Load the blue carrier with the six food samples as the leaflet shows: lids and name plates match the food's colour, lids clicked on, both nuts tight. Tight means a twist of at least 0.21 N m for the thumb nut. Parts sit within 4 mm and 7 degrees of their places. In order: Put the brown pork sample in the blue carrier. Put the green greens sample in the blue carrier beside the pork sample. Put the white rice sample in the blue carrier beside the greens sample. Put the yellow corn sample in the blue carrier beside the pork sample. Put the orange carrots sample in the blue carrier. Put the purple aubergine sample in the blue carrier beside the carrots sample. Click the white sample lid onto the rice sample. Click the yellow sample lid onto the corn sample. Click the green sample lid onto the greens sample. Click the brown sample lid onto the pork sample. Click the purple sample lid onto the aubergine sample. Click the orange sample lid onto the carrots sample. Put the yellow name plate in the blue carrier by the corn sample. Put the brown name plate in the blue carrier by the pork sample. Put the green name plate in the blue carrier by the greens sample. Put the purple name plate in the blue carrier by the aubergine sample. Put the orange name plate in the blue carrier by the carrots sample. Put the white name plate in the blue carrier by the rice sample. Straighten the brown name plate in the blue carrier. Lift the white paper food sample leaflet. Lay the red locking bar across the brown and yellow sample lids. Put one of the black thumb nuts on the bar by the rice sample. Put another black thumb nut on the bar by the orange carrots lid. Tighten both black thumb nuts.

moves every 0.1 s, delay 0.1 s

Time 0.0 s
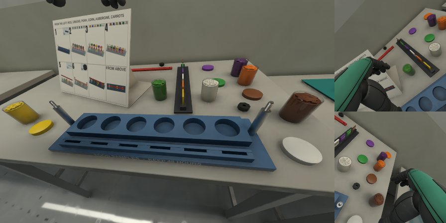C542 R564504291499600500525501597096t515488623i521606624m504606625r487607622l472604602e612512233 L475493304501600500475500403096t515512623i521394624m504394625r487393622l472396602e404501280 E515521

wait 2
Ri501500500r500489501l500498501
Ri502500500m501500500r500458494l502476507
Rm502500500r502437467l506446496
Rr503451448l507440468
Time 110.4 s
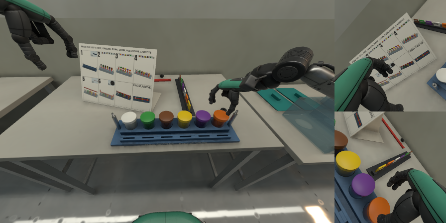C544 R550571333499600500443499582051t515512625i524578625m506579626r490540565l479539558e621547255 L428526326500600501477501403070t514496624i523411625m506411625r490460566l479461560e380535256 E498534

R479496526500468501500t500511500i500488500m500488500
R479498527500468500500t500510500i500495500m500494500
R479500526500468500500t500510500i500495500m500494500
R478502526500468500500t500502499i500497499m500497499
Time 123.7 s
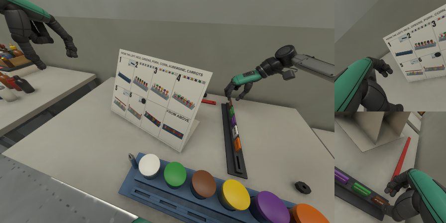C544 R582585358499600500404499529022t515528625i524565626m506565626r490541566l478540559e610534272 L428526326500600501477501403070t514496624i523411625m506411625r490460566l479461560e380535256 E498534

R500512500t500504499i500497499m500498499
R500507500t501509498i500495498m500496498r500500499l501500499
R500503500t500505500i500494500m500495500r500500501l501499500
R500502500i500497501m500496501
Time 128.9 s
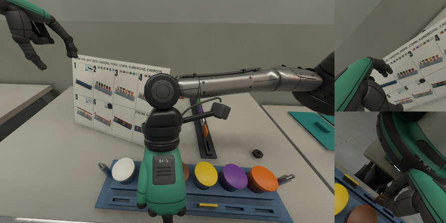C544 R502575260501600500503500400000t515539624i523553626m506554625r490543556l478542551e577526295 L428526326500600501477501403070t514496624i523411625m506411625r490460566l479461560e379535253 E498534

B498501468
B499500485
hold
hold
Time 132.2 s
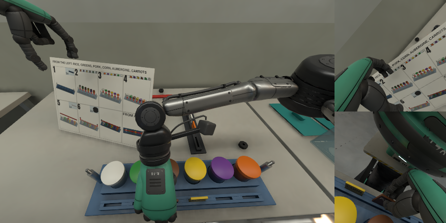C544 R501586259512599500498500400006t514535624i523556626m506558625r490543556l478542551e574529295 L428526326500600501477501403070t514496624i523411625m506411625r490460566l479461560e380535256 E498534

R500486500m500502500r500498506l501498505
R500474501m500501500l500499503
R501471505501503500500t500495500i500505500m500505500l501498503
R504475513501507500500r500500502l501499503e513489495
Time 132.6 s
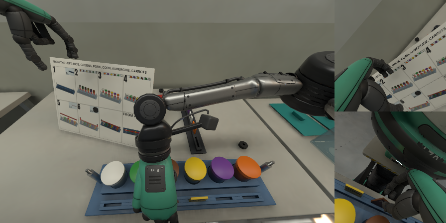C544 R501579259512599500498500400013t515533624i524561625m506561625r490540562l478540556e575526294 L428526326500600501477501403070t514496624i523411625m506411625r490460566l479461560e380535256 E498534

R508482529500513501500i500503500r500500502e522491491
R511488543500517501500t500499500r500500502e529496489
R513492551500520501500r500500502l500500501e527501489
R513495552500520501500r500500502l500500501e524504490
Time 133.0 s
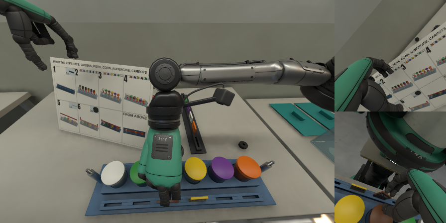C544 R504572270510599498481500402022t515528624i523565625m506565625r490540564l479539558e583523291 L428526326500600501477501403070t514496624i523411625m506411625r490460566l479461560e380535256 E498534

R513497552501520501500e521502490
R513498552501520501500e515501492
R513498552501521501500e513502493
R514499552501521501500e509502495
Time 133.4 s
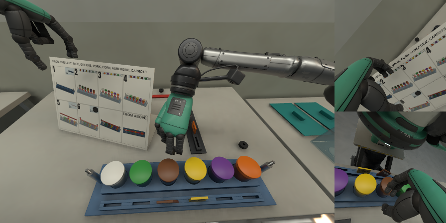C544 R510570294507600495450500413022t515528624i523565625m506565625r490540566l479539559e592525287 L428526326500600501477501403070t514496624i523411625m506411625r490460566l479461560e380535256 E498534

R514500552502520501500e505500497
R513500552502520501500e503500498
R513500552502520501500
R513501551502520501500
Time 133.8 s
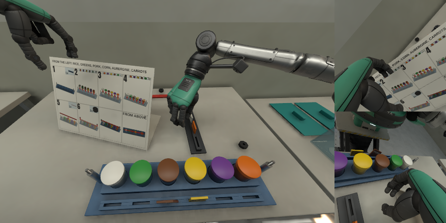C544 R516570316504600495427500432022t515528624i523565625m506565625r490540566l479539559e594525286 L428526326500600501477501403070t514496624i523411625m506411625r490460566l479461560e380535256 E498534

R512502551502520501500
R512502552502520501500e492500504
R512502552502521500500e489499506
R512503552502521500500e486499507
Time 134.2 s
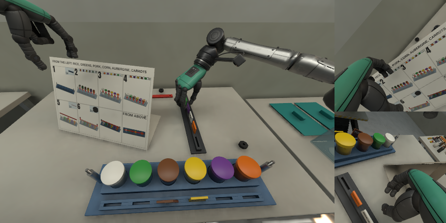C544 R521571335501600496412499453022t515528624i523565625m506565625r490540566l479539559e591527287 L428526326500600501477501403070t514496624i523411625m506411625r490460566l479461560e380535256 E498534

R512505551502520500500
R511505550503519500500
R510509544503518500500
R507510535502515500500
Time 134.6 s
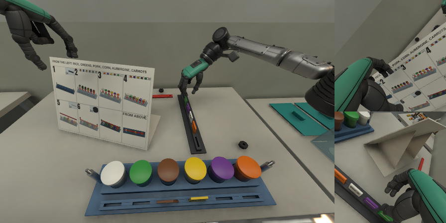C544 R527572359500600498401500483022t515528624i523565625m506565625r490540566l479539559e582528292 L428526326500600501477501403070t514496624i523411625m506411625r490460566l479461560e380535256 E498534

R504507520502509500500
hold
R499500501
hold
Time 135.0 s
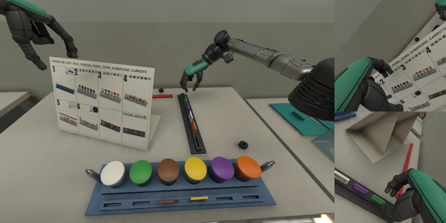C544 R529575366500600500400500495022t515528624i523565625m506565625r490540566l479539559e580529293 L428526326500600501477501403070t514496624i523411625m506411625r490460566l479461560e380535256 E498534

hold
R495507500
R491514500
R491521500499499500500
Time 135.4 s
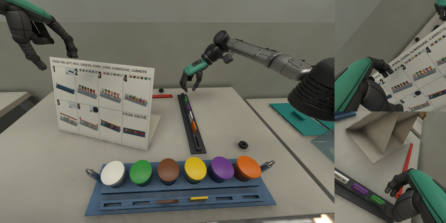C544 R528576367500600500400500494022t515528624i523565625m506565625r490540566l479539559e579530293 L428526326500600501477501403070t514496624i523411625m506411625r490460566l479461560e380535256 E498534

R494525500e494508502
R497525500
R499519500t500503500i500498500m500497500
R500512500t500505500i500496500m500495500
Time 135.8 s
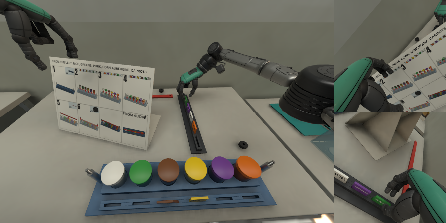C544 R526585367500600499400500493022t515528624i523565625m506565625r490540566l479539559e577533294 L428526326500600501477501403070t514496624i523411625m506411625r490460566l479461560e380535256 E498534

R500507500t500505500i500496500m500495500
Rt500505500i500495500m500495500
R500501499t500504500i500495500m500495500
Rt500504500i500495500m500495500
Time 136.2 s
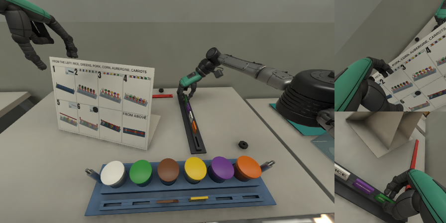C544 R525589367500600500400500493009t515535624i524560625m506559626r490540566l479539559e577535294 L428526326500600501477501403070t514496624i523411625m506411625r490460566l479461560e380535256 E498534

Rt500505500i500495500m500494500
Rt500505500i500495500m500494500
R500497500t500500499i500495500m500499500
R500486500500499500500t501507498i499498499m500497498
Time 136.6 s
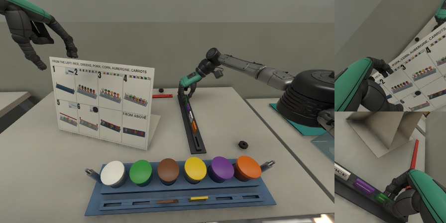C544 R525589367500600500400500493002t515537625i524554626m506554627r490540566l479539559e577535294 L428526326500600501477501403070t514496624i523411625m506411625r490460566l479461560e380535256 E498534

R499471499500498500500t502515495i499496498m499494496r500500497l500500498
R498457495500492500500t502520492i498494496m499492495l501500497
R495451488500487500500t502518493i498492496r500500497
R492451479500484500500i498491497m500491496r500500497l501501497e498476498
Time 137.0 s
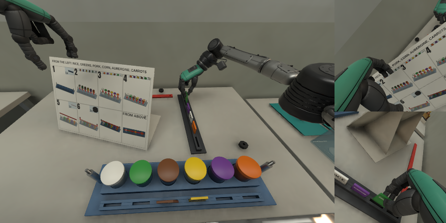C544 R525576365500600500401500486000t515539624i523555625m506554625r490540563l479539557e575529294 L428526326500600501477501403070t514496624i523411625m506411625r490460566l479461560e380535256 E498534

R489455472500483500500
R487460465500483500500r500500497l500500498
R485466460499484500500t501517494i498491496r500501497l500500498
R484471456499484500500e513488493
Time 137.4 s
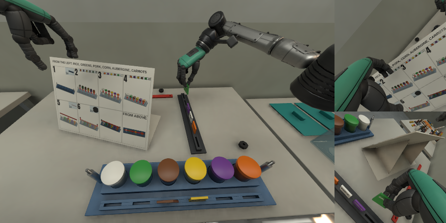C544 R521560355500600501406500466000t515539624i524554626m507554626r490540560l479540555e578523293 L428526326500600501477501403070t514496624i523411625m506411625r490460566l479461560e380535256 E498534

R482476453499483500500r500501498l500501498e512488492
R481481451499483500500e510489493
R480484450499483500500
R481488449499483500500m498491495r500501498l500501499
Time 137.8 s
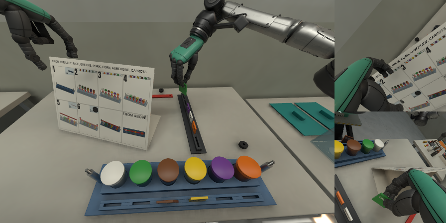C544 R512549334501600500419501442000t515539624i523554625m507553626r490541558l478541552e583517290 L428526326500600501477501403070t514496624i523411625m506411625r490460566l479461560e380535256 E498534

R480490448499484500500
R480494448499484500500e502497498
R479497448499483501500e499495499
R479500448499483501500e495496501
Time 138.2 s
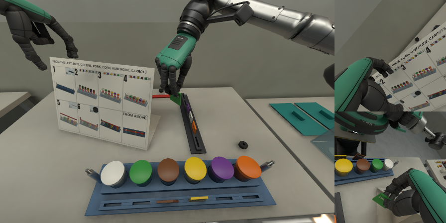C544 R504546313501600500435501424000t515539624i523554625m505553626r490542556l478542551e584515289 L428526326500600501477501403070t514496624i523411625m506411625r490460566l479461560e380535256 E498534

R479503448499483500500e492499503
R480505448499484500500e487499505
R480508448499484500500e487500505
R480513449499483500500e483503507
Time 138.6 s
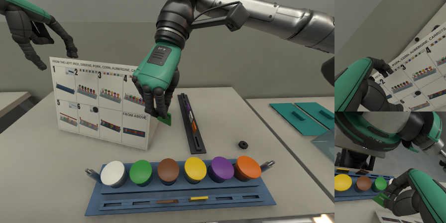C544 R495547291501600500454501411000t515539624i523554625m505553626r490542556l478542551e579514290 L428526326500600501477501403070t514496624i523411625m506411625r490460566l479461560e380535256 E498534

R481517451499483500500e479504508
R482522454499484500500e477505508
R483527456499484501500e476508508
R485534461499483501500e473511508
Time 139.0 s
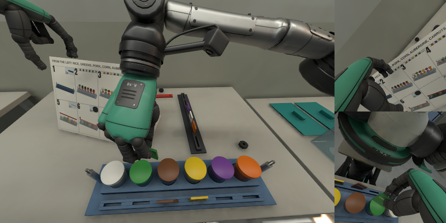C544 R488555271502600500477500403000t515539624i523554625m505553626r490542556l478542551e570516294 L428526326500600501477501403070t514496624i523411625m506411625r490460566l479461560e380534256 E498534

R488539468499484501500
R492541479500486500500
R495537488500488500500
R498522495e490508502
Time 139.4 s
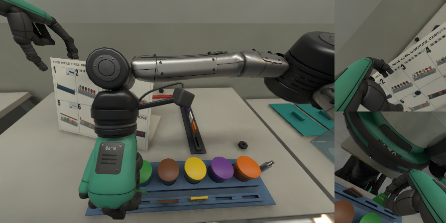C544 R483570260502600500497500400000t515539624i523554625m505553626r490542556l478542551e562522296 L428526326500600501477501403070t514496624i523411625m506411625r490460566l479461560e380535256 E498534

R500507499500498501500
R501500500
hold
hold
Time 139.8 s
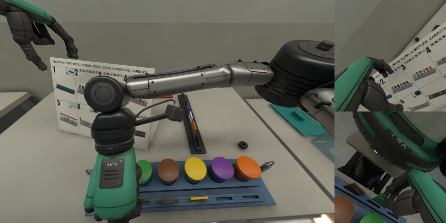C544 R483576259501600500503500400000t515539624i523554625m505553625r490542556l478542551e559524297 L428526326500600501477501403070t514496624i523411625m506411625r490460566l479461560e380535256 E498534

hold
R500513502495496499500
R501525502492493498500t500517494r500501500
R500525501494495498500
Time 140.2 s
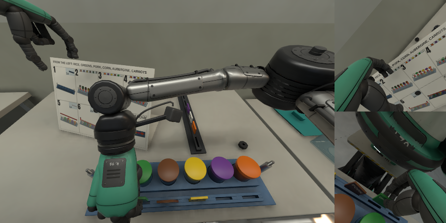C544 R483579259502600496506495400000t515539624i523554625m505553625r490542556l478542551e559526297 L428526326500600501477501403070t514496624i523411625m506411625r490460566l479461560e380535256 E498534

R500515501
R500509500
R501507499501500500500
R500507499502500500500e499498500
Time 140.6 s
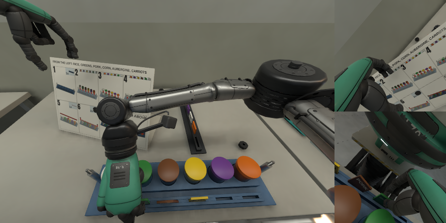C544 R483586259503600492509492401000t514539624i523554625m505553626r490543556l478542551e557532298 L428526326500600501477501403070t514496624i523411625m506411625r490460566l479461560e380535256 E498534

R500507499e499498500
R500505499
hold
hold
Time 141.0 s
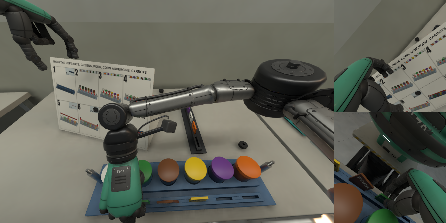C544 R483588259504600494509494401000t514539624i523554625m505553626r490543556l478542551e557532298 L428526326500600501477501403070t514496624i523411625m506411625r490460566l479461560e380535256 E498534

R500499500
Rt500513495i499494498m500493497
R500499500t500504499i500498499m500498499
R500499500t500499500i500501500m500501500
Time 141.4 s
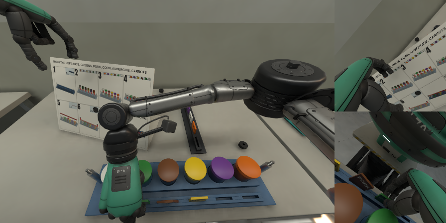C544 R483588259503600494509494401000t514539624i523554625m506554626r490543556l478542551e557532298 L428526326500600501477501403070t514496624i523411625m506411625r490460566l479461560e380535256 E498534

Rt500499500i500501500
R500499500t500498500i500502500m500502500
Rt500498500i500502500m500502500
Rt500495500i500505500m500506500r500499501l500499501
Ri500504500r500499504l500499504
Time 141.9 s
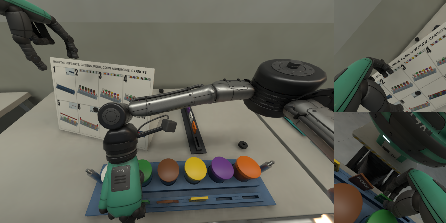C544 R483588259503600494509494401005t514536625i523557625m506556626r490543556l478542551e557532298 L428526326500600501477501403070t514496624i523411625m506411625r490460566l479461560e380535256 E498534

R500497500t501495499m500503499l500499503
R500485500r500499507l501499505
R501471502500501500500t501495500i500502500m501502500r500499505l501499504
R505460508500508501500t500493500i500505500m501505500r500499505l501499504e515479497
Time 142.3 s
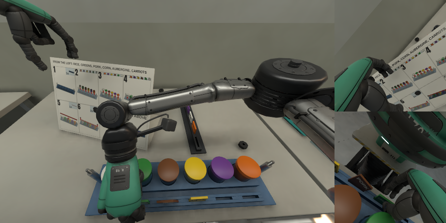C544 R483585259504600494509494401013t515532624i523561625m506561625r490541561l478540555e557531298 L428526326500600501477501403070t514496624i523411625m506411625r490460566l479461560e380535256 E498534

R509456517500515500500t500496500i500504500r500500502l500500502
R516462529501520500500t500499500l500500501
R521473540501522500500
R524482547500523500500e543494489
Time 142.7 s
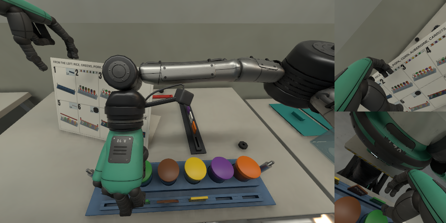C544 R488568268501600495487495401023t515527624i523565625m507565625r490541566l479539559e572523295 L428526326500600501477501403070t514496624i523411625m506411625r490460566l479461560e380535256 E498534

R525489550500524500500t500501500e540495487
R525494550501524500500e534498487
R525496550502523499500e528500488
R525498550502523499500e524503489
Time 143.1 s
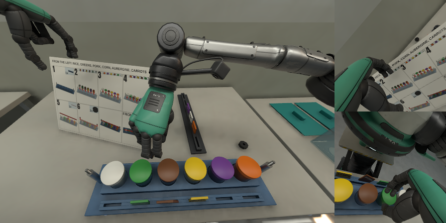C544 R498563289499600495454495411022t515528624i523565625m507566625r490541566l479539559e586522289 L428526326500600501477501403070t514496624i523411625m506411625r490460566l479461560e380535256 E498534

R525501550501523499500e520502490
R525502550501523500500e518501490
R525504550501523499500e514502492
R525505550501523499500e510502494
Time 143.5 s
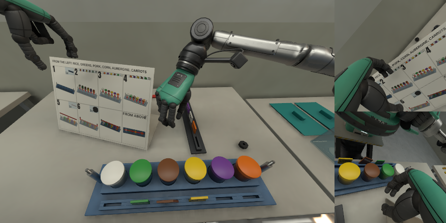C544 R508563310498600497428497431022t515528624i523565625m507566625r490541566l479539559e594522285 L428526326500600501477501403070t514496624i523411625m506411625r490460566l479461560e380535256 E498534

R525507549501523499500e508502495
R525508550502523499500
R524510549502523499500
R524512549502522499500
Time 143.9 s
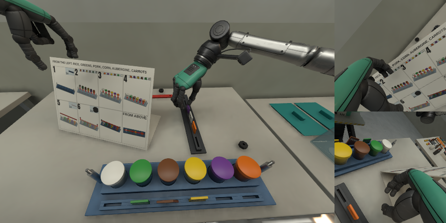C544 R519566331499600498409498459022t515528624i523565625m507566625r490541566l479539559e596524284 L428526326500600501477501403070t514496624i523411625m506411625r490460566l479461560e380535256 E498534

R523515547501522499500e498504502
R520518540501520499500e497503503
R515518531501517499500
R507512517501510500500
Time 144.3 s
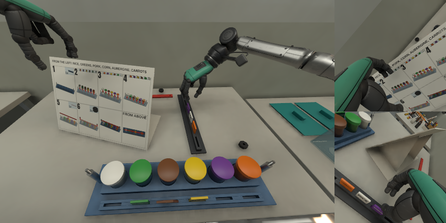C544 R529573349500600499401500488022t515528624i523565625m507566625r490541566l479539559e595526285 L428526326500600501477501403070t514496624i523411625m506411625r490460566l479461560e380535256 E498534

R502505506501504500500
hold
hold
hold
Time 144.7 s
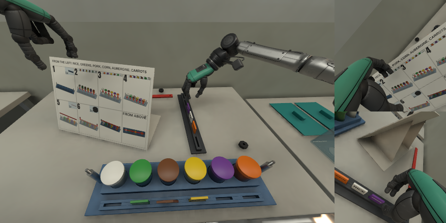C544 R530575352500600500400500494022t515528624i523565625m507566625r490541566l479539559e595527285 L428526326500600501477501403070t514496624i523411625m506411625r490460566l479461560e380535256 E498534

hold
R495506499
R491513498
R491522498500499500500
R494526499
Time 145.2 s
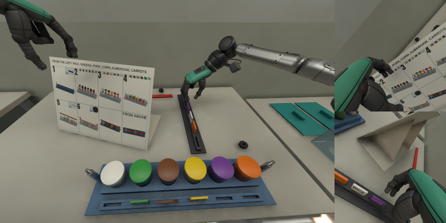C544 R528578352500600500400500494022t515528624i523565625m507566625r490541566l479539559e595529286 L428526326500600501477501403070t514496624i523411625m506411625r490460566l479461560e380535256 E498534

R497525499
R499519499t500501500i500497500m500497500e499505501
R500512500t500504500i500495500m500495500
R500506500i500495500
